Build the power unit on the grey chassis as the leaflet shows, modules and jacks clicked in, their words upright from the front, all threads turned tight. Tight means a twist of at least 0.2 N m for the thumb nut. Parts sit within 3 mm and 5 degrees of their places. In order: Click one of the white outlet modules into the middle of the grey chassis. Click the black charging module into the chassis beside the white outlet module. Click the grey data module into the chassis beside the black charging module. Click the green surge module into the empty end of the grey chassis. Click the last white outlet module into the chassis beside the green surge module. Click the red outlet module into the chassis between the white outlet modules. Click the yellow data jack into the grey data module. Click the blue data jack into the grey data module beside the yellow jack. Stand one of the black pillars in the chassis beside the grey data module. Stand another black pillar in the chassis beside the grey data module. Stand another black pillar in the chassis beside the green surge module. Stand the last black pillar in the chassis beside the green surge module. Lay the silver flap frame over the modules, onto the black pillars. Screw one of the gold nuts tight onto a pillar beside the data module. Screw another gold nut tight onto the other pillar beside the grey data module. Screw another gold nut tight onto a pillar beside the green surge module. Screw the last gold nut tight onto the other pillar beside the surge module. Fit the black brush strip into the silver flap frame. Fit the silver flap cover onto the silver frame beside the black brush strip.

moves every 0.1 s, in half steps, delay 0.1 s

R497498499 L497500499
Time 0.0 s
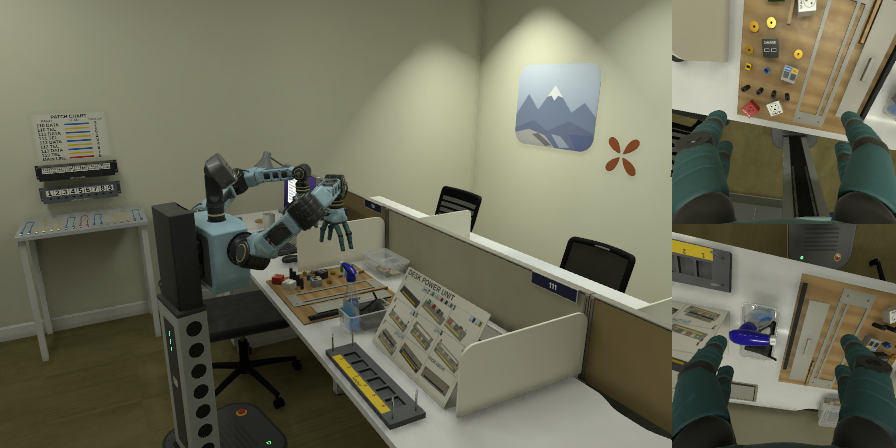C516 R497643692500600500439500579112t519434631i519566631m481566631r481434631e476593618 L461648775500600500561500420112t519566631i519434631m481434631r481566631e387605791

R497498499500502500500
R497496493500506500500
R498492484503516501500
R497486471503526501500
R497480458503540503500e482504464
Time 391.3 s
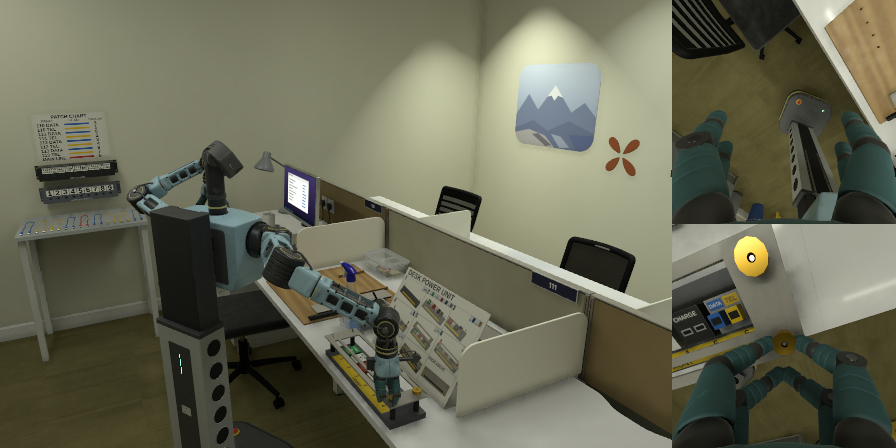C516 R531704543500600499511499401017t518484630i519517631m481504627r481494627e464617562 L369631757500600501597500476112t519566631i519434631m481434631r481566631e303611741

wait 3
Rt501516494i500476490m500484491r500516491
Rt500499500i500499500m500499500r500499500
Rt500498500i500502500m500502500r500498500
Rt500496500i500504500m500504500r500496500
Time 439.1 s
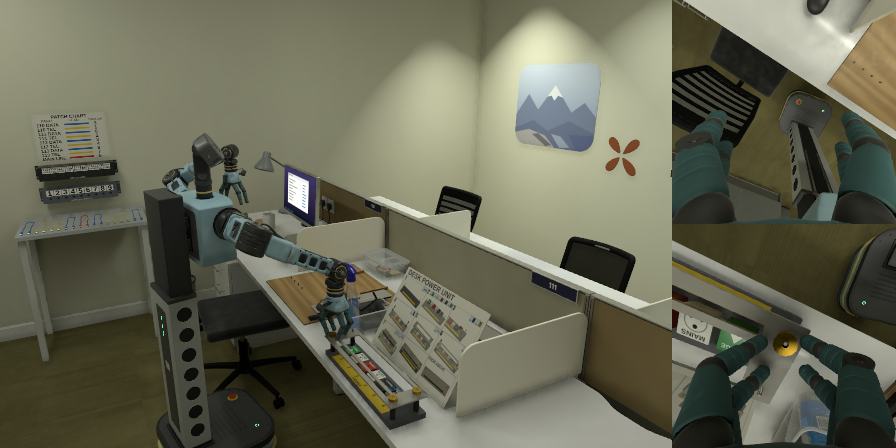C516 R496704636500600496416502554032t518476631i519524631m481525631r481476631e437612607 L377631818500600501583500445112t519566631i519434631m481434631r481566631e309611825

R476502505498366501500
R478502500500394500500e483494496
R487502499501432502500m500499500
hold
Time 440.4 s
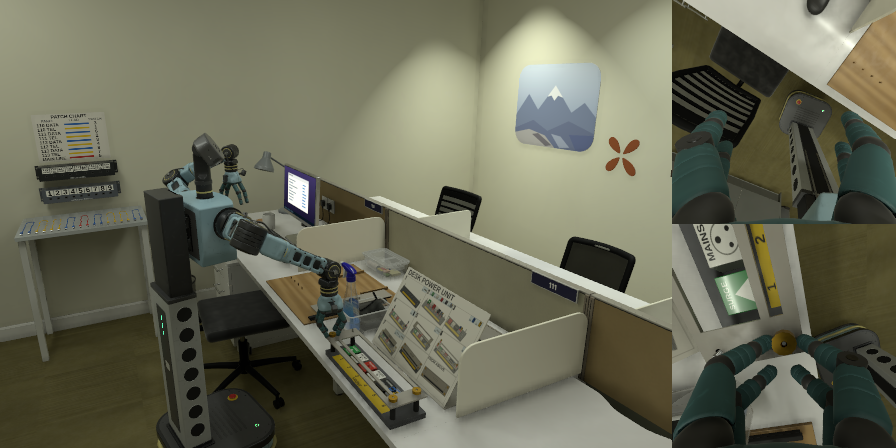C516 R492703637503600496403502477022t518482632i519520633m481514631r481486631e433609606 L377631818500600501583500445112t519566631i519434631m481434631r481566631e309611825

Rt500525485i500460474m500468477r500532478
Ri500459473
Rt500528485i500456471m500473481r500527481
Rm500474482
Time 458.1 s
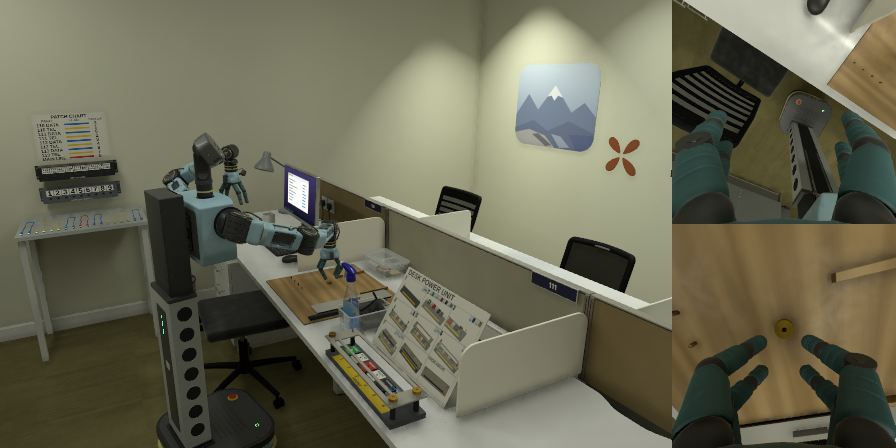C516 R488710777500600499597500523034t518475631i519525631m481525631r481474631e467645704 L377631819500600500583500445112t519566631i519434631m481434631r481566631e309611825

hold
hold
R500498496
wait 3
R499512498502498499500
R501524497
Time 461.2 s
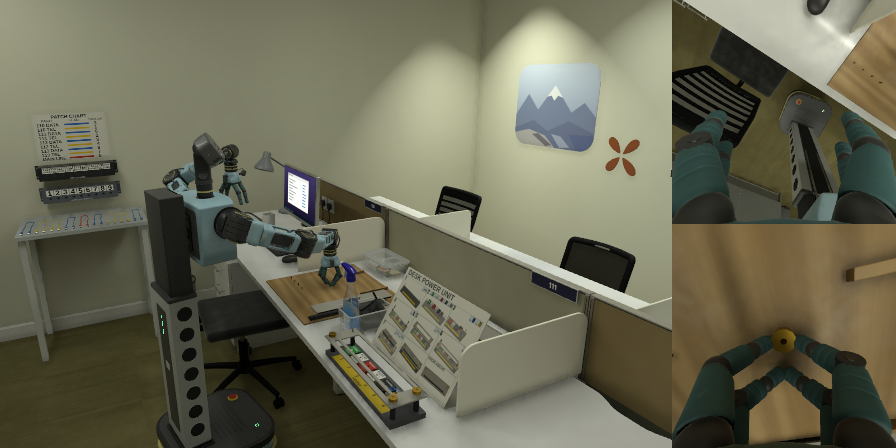C516 R489719777500600500597500525018t518482631i519517631m481506628r481495628e465649705 L377631819500600501583500445112t519566631i519434631m481434631r481566631e309611825

R499454496501498502500
R499424496501488502500
R499402496501474502500
R500378494500456500500
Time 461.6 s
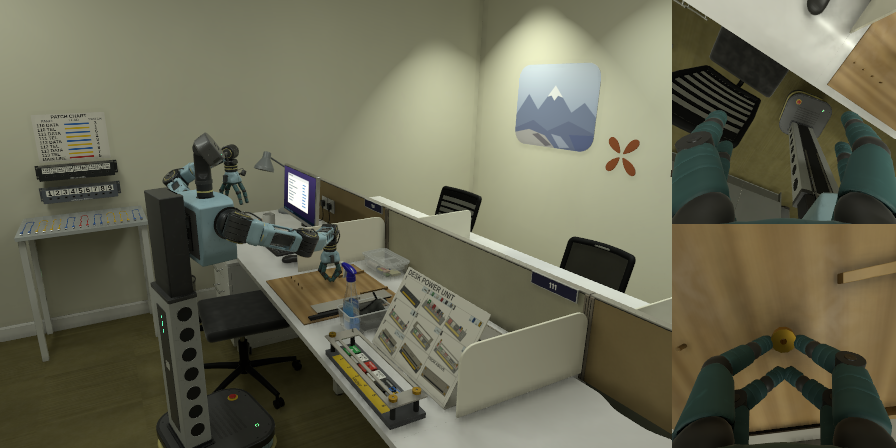C516 R489712777500600500596500528018t518482631i519517631m481506628r481495628e466647704 L377631819500600500583500445112t519566631i519434631m481434631r481566631e309611825

R498356490500444500500e531440486
R496340474500434500500e538430470
R491334454498428501500e539430457
R486340424498424501500
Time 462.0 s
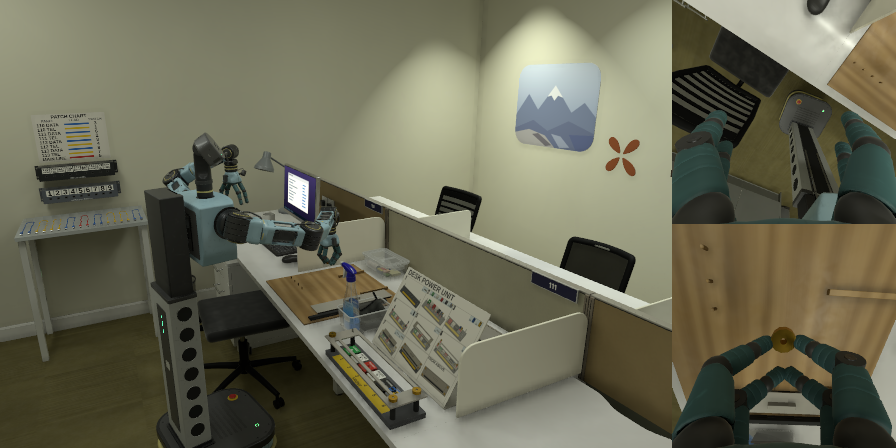C516 R488691775500600501584499554018t518482631i519517631m481506628r481495628e471639701 L377631819500600500583500445112t519566631i519434631m481434631r481566631e309611825

R482352400498424501500
R479370375498424501500e540444392
R475386359498424501500e534434377
R474396349496422501500e524432368
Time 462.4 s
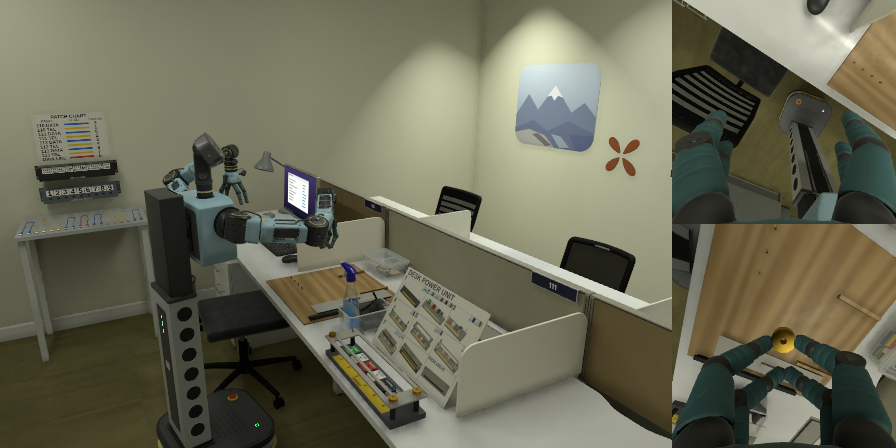C516 R486668761501600501556498583018t518482631i519517631m481506628r481495628e478631688 L377631819500600500583500445112t519566631i519434631m481434631r481566631e309611825

R472402344497422503500e509430363
R475408340495424504500e497442364
R479414336495424504500e484456360
R487426333497424503500
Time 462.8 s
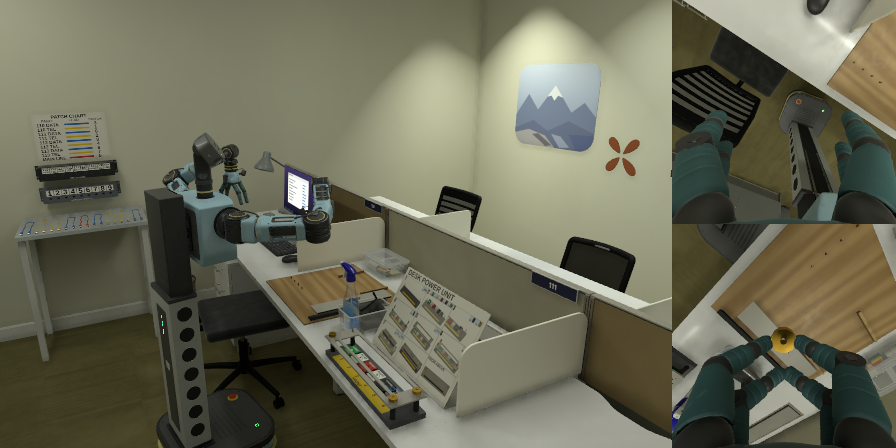C516 R482653737501600501519499598018t518482631i519517631m481506628r481495628e481620666 L377631818500600500583500445112t519566631i519434631m481434631r481566631e309611825

R497438327496424501500
R511454324496424501500
R520468320496424501500
R531482321496424501500
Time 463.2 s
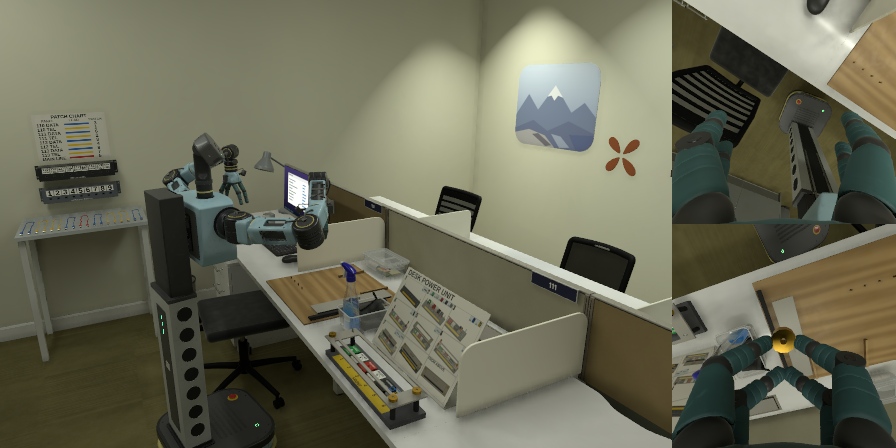C516 R482644711501600501478499598018t518482631i519517631m481506628r481495628e475617643 L377631818500600500583500445112t519566631i519434631m481434631r481566631e309611825

R536492321496424501500
R540498321496424501500
R545506322496424500500
R551522328497424499500
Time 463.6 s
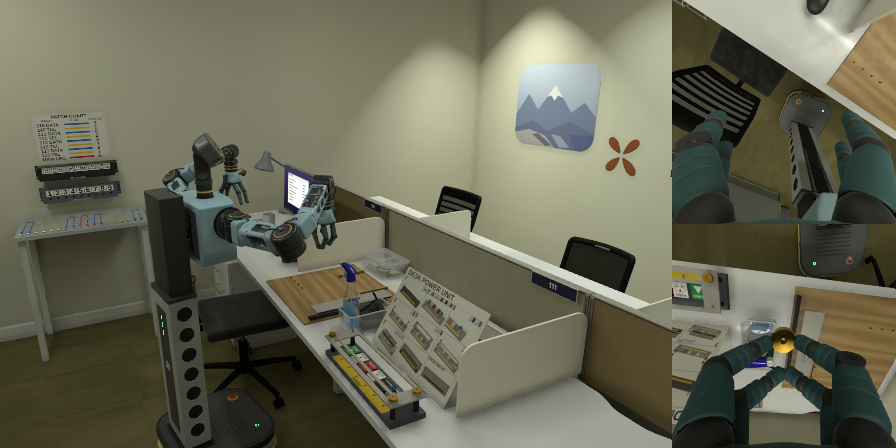C516 R487643684500600501442499581018t518482631i519517631m481506628r481495628e461618622 L377631818500600500583500445112t519566631i519434631m481434631r481566631e309611825

R557544336497422499500
R564576360497422499500
R567606384497424499500e445504468
R569632411497424497500e468506483
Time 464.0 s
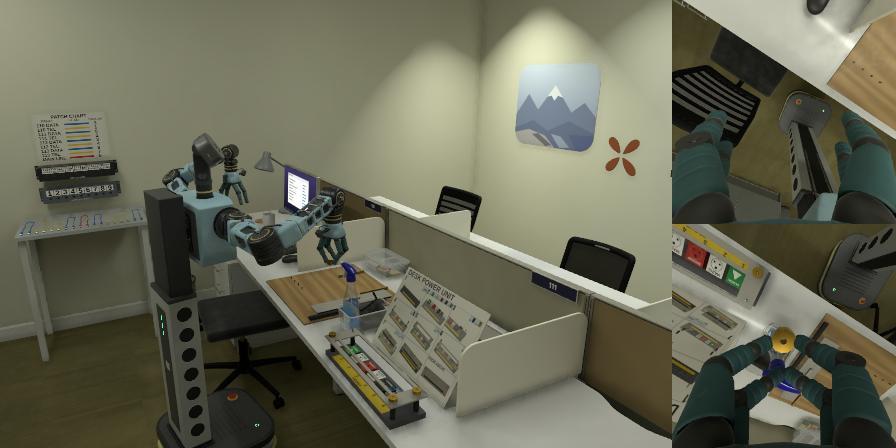C516 R496650660499600501414499551018t518482631i519517631m481506628r481495628e445618610 L377631818500600501583500445112t519566631i519434631m481434631r481566631e309611825

R565648434497424497500
R557656452499426496500
R545654466499430496500
R529640476499440496500
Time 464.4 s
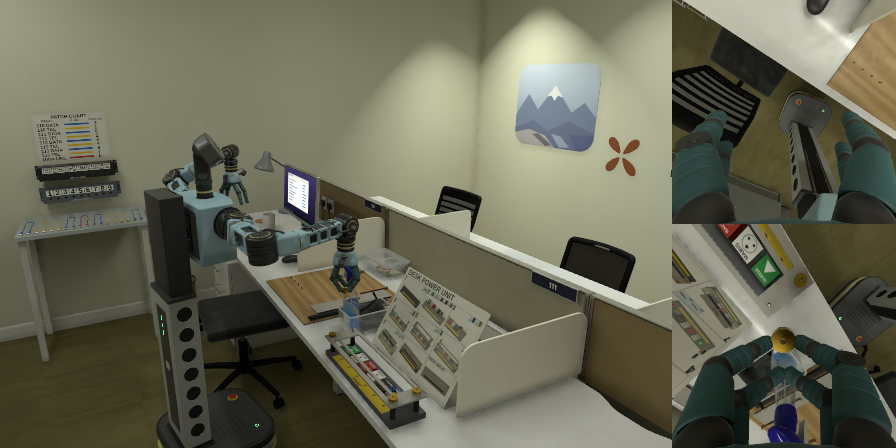C516 R506673650499600500401499514018t518482631i519517631m481506628r481495628e442619609 L377631818500600501583500445112t519566631i519434631m481434631r481566631e309611825

R518622485499450496500
R507596491499466498500
R502574495i500480491
R499548496
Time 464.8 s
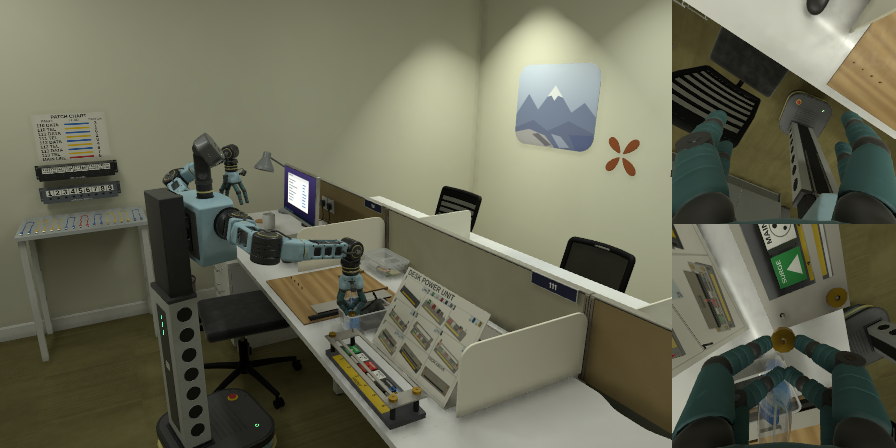C516 R509691648499600499401499488018t518482631i519517631m481506628r481495628e445619610 L377631818500600501583500445112t519566631i519434631m481434631r481566631e309611825

hold
hold
hold
hold
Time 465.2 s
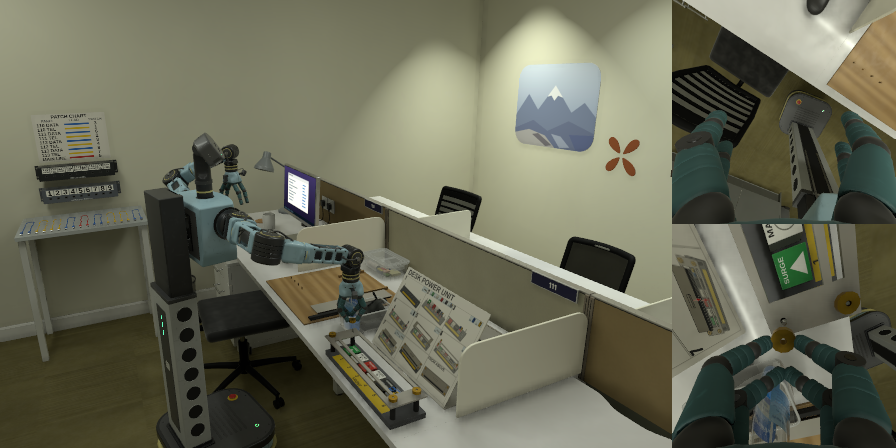C516 R509696648500600499401500486018t518482631i519516631m481506628r481495628e446620611 L377631818500600501583500445112t519566631i519434631m481434631r481566631e309611825

hold
hold
R499498503
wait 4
R495506493499488498500
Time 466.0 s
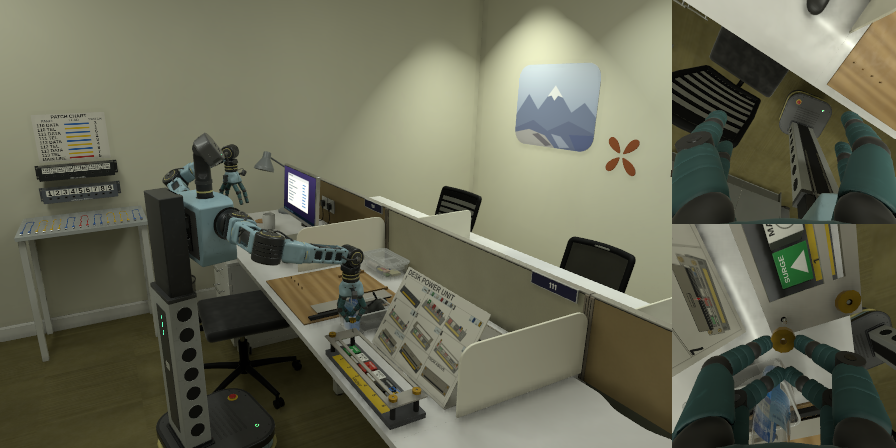C516 R510696648500600499401500486018t518482631i519516631m481506628r481495628e446620611 L377631818500600501583501445112t519566631i519434631m481434631r481566631e309611825

R493514488499476498500
R491520482500466500500
R491520482500464500500
R494518485500474500500
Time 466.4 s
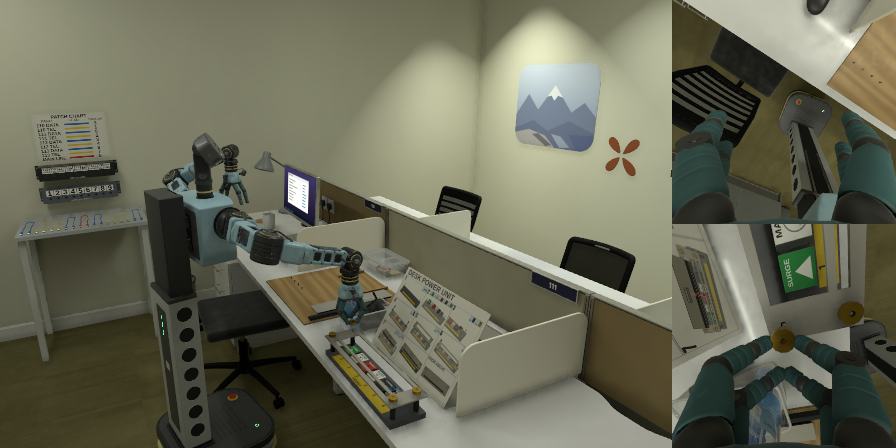C516 R509698646500600499403500475018t518482631i519516631m481506628r481495628e446619611 L377631818500600501583500445112t519566631i519434631m481434631r481566631e309611825

R495514491
R497512497
R497512499
R498512501
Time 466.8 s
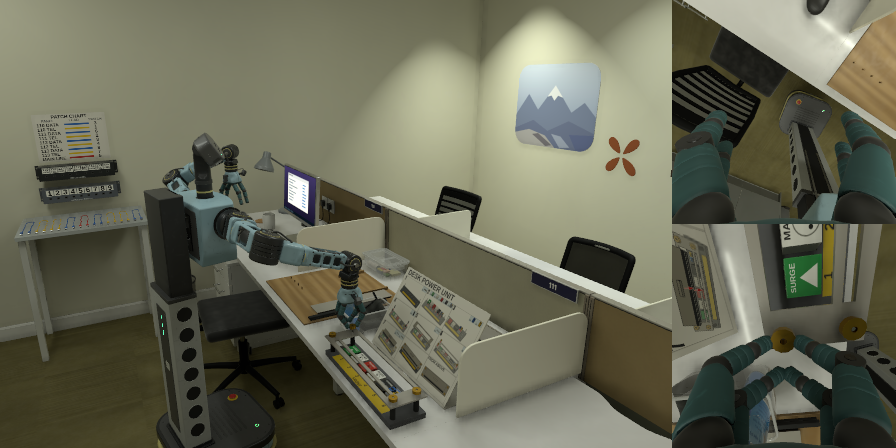C516 R508701645500600499406500466018t518482631i519516631m481506628r481495628e445619610 L377631818500600501583500445112t519566631i519434631m481434631r481566631e309611825

R497512499
R497508499
hold
hold
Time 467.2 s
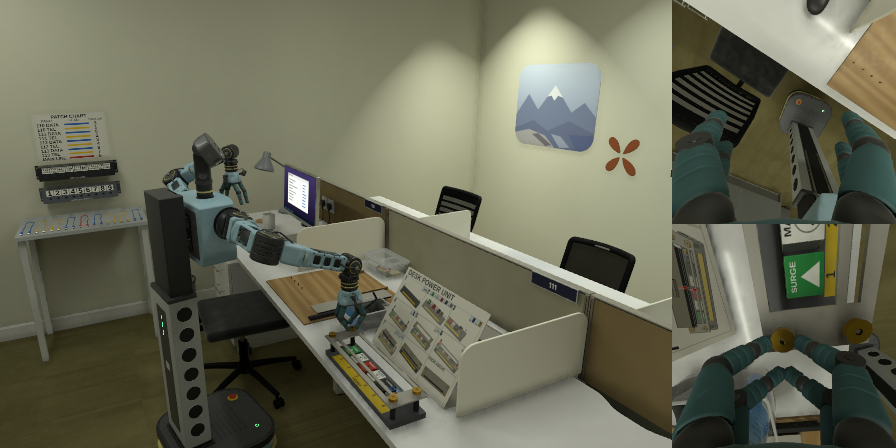C516 R508702645500600499406500466018t518482631i519516631m481506628r481495628e446619611 L377631818500600501583501445112t519566631i519434631m481434631r481566631e309611825

hold
R503500501500516500500
R505500502500534500500
R510500503500564500500
R514498503502588499500
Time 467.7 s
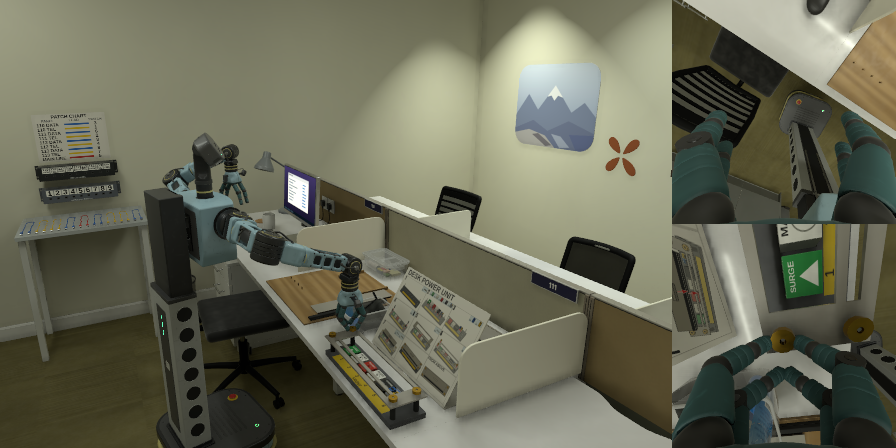C516 R509703645500600499404500472018t518482631i519516631m481506628r481495628e446620611 L377631818500600501583500445112t519566631i519434631m481434631r481566631e309611825

R519500499502616499500e513508506
R522500496500636500500e516510507
R522500491500648500500e514510508
R523500487500656500500e512506508
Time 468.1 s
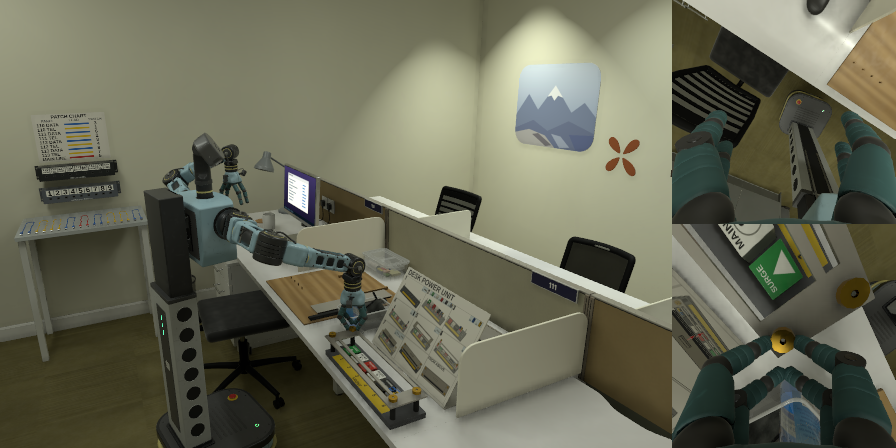C516 R511703645500600500403500526018t518482631i519516631m481506628r481495628e448620612 L377631818500600501583500445112t519566631i519434631m481434631r481566631e309611825

R519500482499658498500e508504505
R515498477499658498500e505502502
R510498475500658500500e500502500
R504500473500658500500
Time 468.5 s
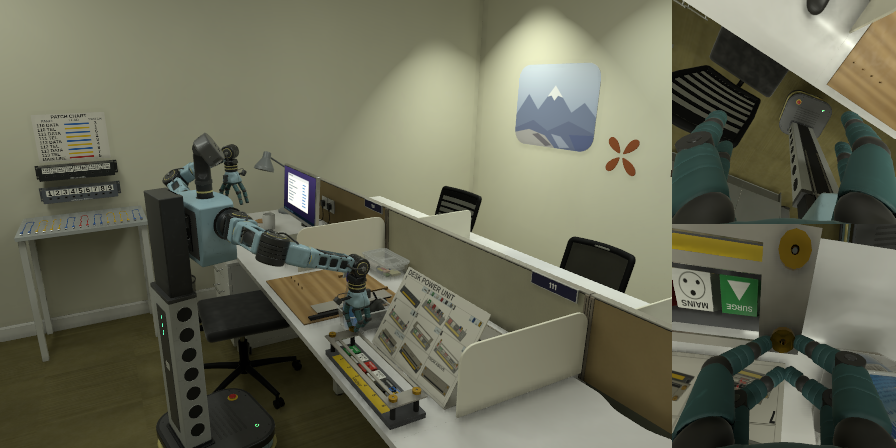C516 R515703643500600499454500589018t518482631i519516631m481506628r481495628e450621613 L377631818500600501583500445112t519566631i519434631m481434631r481566631e309611825

R498500473500660500500
R492500473500660500500
R486500475500660500500
R483500479500658500500
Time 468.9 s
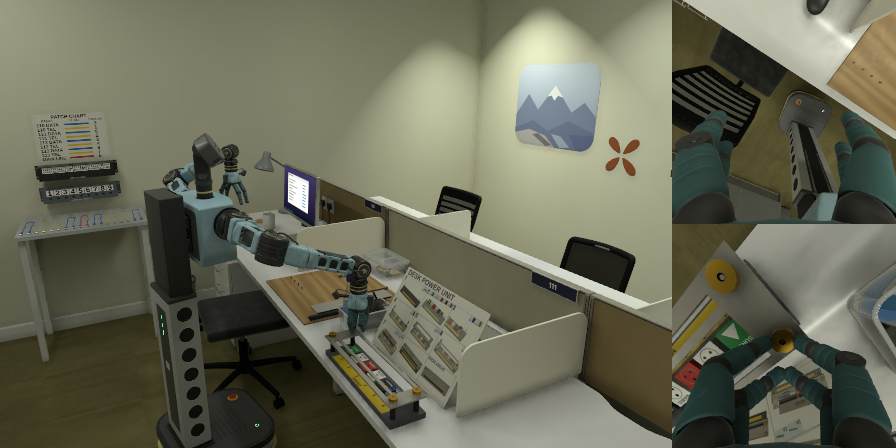C516 R515703639499600500536500593018t518482631i519516631m481506628r481495628e449621612 L377631818500600501583500445112t519566631i519434631m481434631r481566631e309611825

R478498483500658500500e480494486
R475500486500658500500e475498484
R472500494500660500500
R471500498500660500500
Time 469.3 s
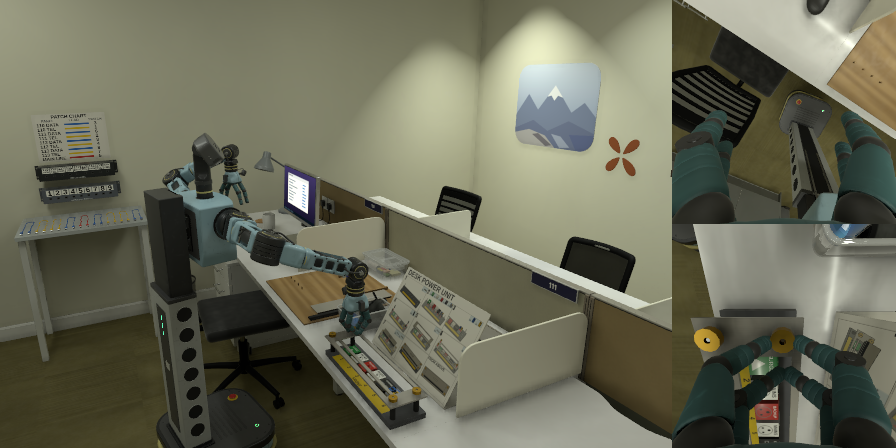C516 R512703636499600500594501534018t518482631i519516631m481506628r481495628e446620611 L377631818500600501583501445112t519566631i519434631m481434631r481566631e309611825

R472500505500660500500
R474500510500658500500
R476500516500658500500
R479500519500658500500e489502494
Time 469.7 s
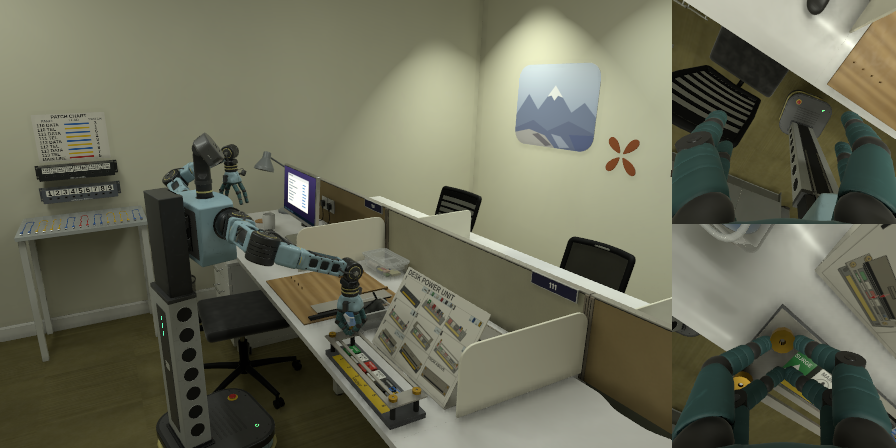C516 R508703636500600501588500452018t518482631i519516631m481506628r481495628e442619609 L377631818500600501583501445112t519566631i519434631m481434631r481566631e309611825

R483500524500660500500e495502498
R489500526500660500500e500504500
R496500527500660500500
R500500528500656500500
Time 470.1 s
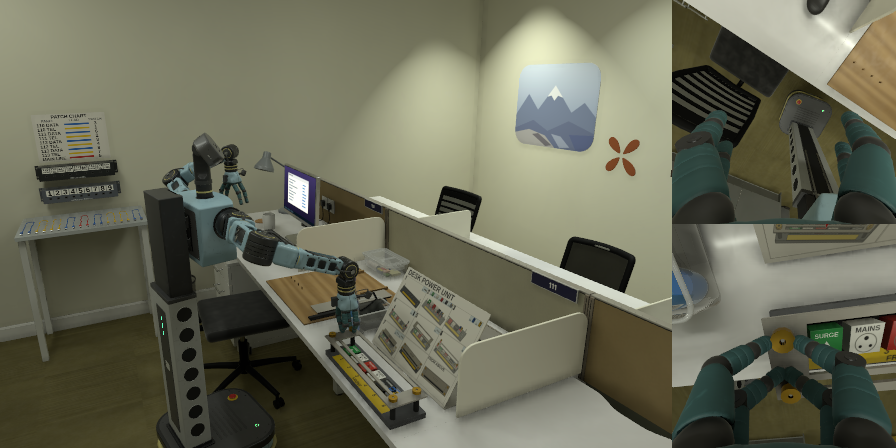C516 R505703639500600500522500402018t518482631i519516631m481506628r481495628e441619608 L377631818500600501583500445112t519566631i519434631m481434631r481566631e309611825

R505500524500634500500
R505500518500606500500
R504500511500568500500
hold
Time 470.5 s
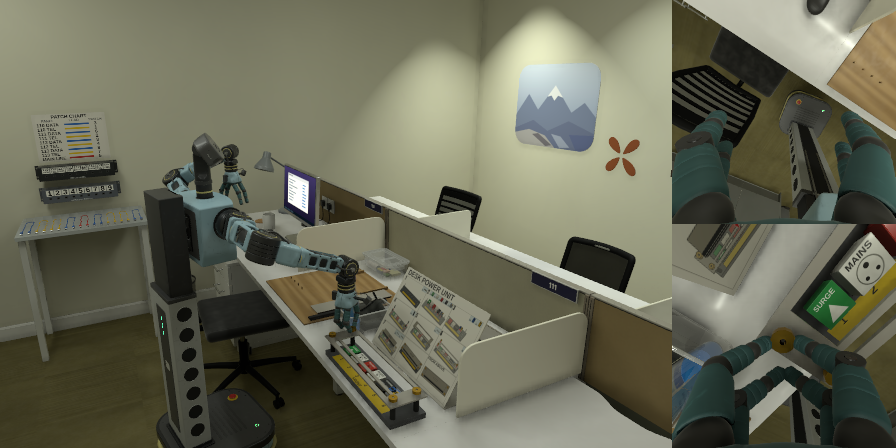C516 R506703643500600500449500414018t518482631i519516631m481506628r481495628e443619609 L377631818500600501583500445112t519566631i519434631m481434631r481566631e309611825

Rt501512496i499480492
Ri499480491
Ri499480491
Ri499480491
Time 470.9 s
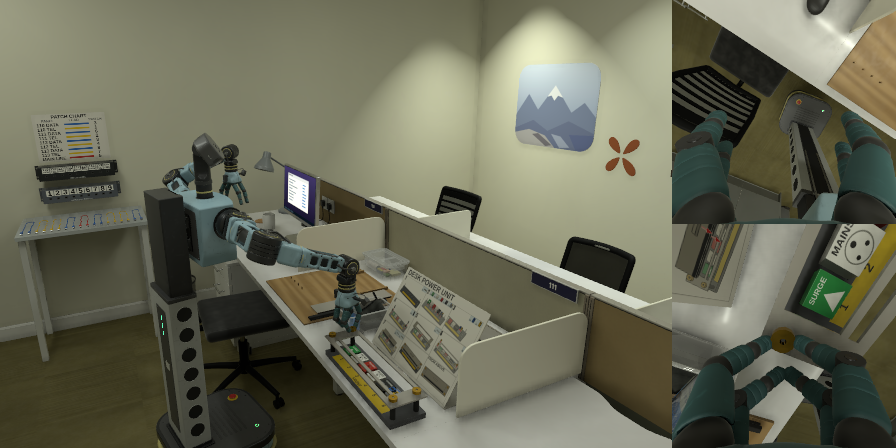C516 R506703643500600500436500423018t519482631i519516631m481506628r481495628e444619610 L377631818500600501583500445112t519566631i519434631m481434631r481566631e309611825

Rt500509497i499485494m500494497r500506497
R499500498502498499500t500503499i500495498m500498499r500502499
R499500498502494499500t500499500i500501500m500501500r500499500
R497500497500486500500t500497500i500503500m500503500r500497500
R497500497500476500500t500495500i500504500m500505500r500495500
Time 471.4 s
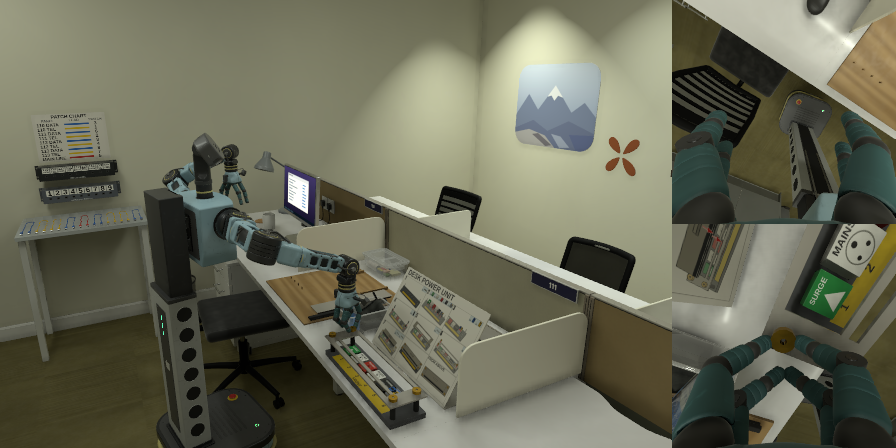C516 R506703643501600500437500422020t519481631i519518631m481507628r481494628e444619610 L377631818500600501583500445112t519566631i519434631m481434631r481566631e309611825

R495500493500456500500t500493500i500506500m500512502r500488502
R496498489500432500500t500497500m500512502r500487502
R495498482500398500500i500502500m500511502r500489502e492502495
R496498478500370500500m500507502r500493502e489504494
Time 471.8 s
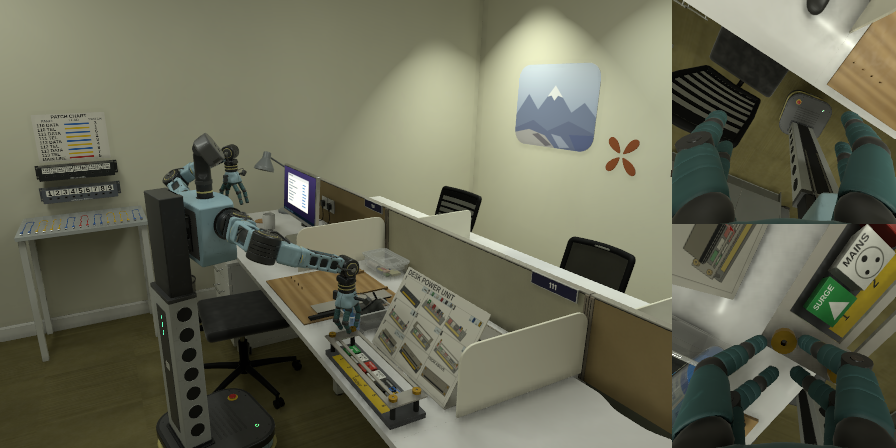C516 R506703643500600500453500412032t519475631i519523631m481516629r481484629e443619609 L377631818500600501583501445112t519566631i519434631m481434631r481566631e309611825

R500500477500352500500t500501500r500496501
R503500475500344500500
R508500476500340500500
R513498478500338500500r500499500
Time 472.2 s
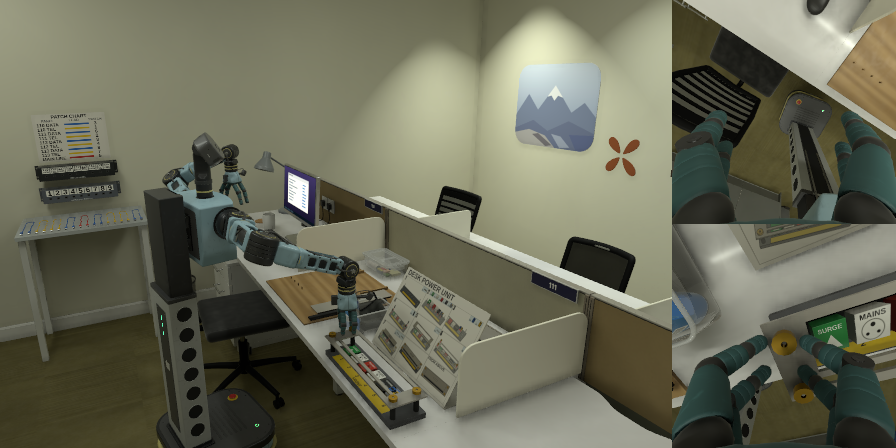C516 R506703639500600500524500403031t519476631i519523631m481523631r481478631e442619609 L377631818500600501583501445112t519566631i519434631m481434631r481566631e309610825

R517498483500338500500
R520498486500338500500e513508506
R522498491500338500500e514508508
R523498498500338500500e516510509
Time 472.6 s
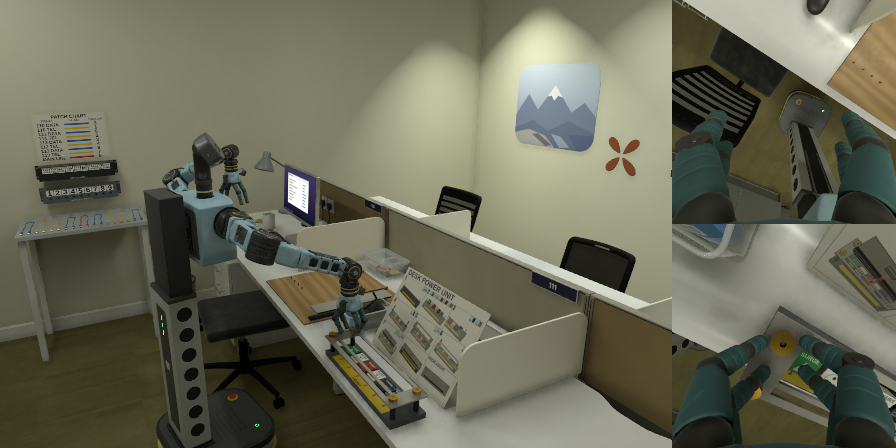C516 R508703636499600500589501455031t519476631i519523631m481523631r481477631e443619609 L377631818500600501583500445112t519566631i519434631m481434631r481566631e309611825

R522498502500340500500e519508510
R523498508500340500500
R520498512500340500500
R517498517502338499500
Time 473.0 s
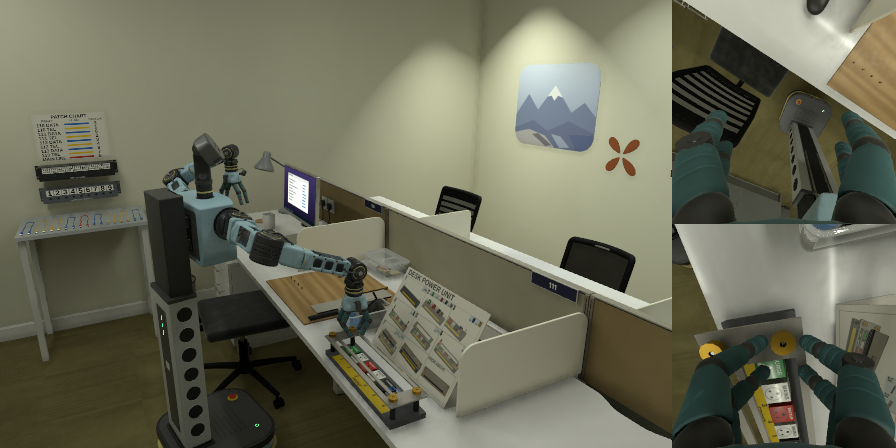C516 R512703636499600500592501538031t519476631i519523631m481523631r481477631e446620611 L377631818500600501583500445112t519566631i519434631m481434631r481566631e309611825

R512500519500338500500
R507500523500338500500
R503500525499338498500
R497498527499338498500
